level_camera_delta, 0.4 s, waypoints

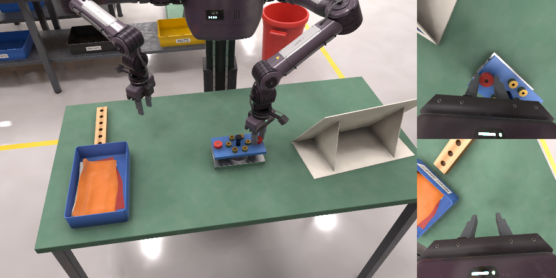R -250 852 1000, 1 100 0, 46 -1 89, 42. L 169 923 901, 0 100 0, -71 0 -70, 31. Base. Camera 1872, -1 72 70, 100 1 0

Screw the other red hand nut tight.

R500500500500500500500 L500500499500499500515 B500500500
